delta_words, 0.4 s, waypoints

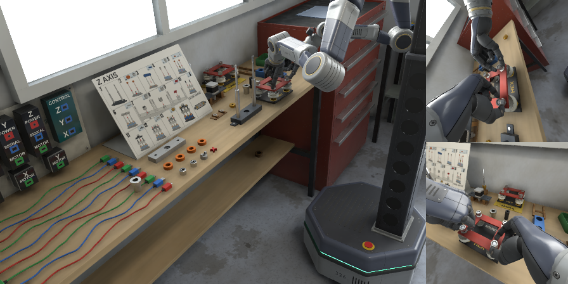R 265 615 1529, -28 85 -45, -85 0 53, 9, tips 15 30 124, 15 65 125, 6 43 73, -10 40 65, -21 39 59. L 197 614 1447, -23 97 6, -25 0 -97, 10, tips 15 -29 124, 15 -65 125, 7 -44 74, -10 -40 65, -22 -39 59. Base. Camera 698, -4 51 86, 100 8 0

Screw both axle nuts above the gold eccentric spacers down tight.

R down 2 open 4t500497501i500500501m500500500r500500501l500500501 L right 1 down 2 open 3t500500501i500501501m500500501r500500501l500500501 B500500500
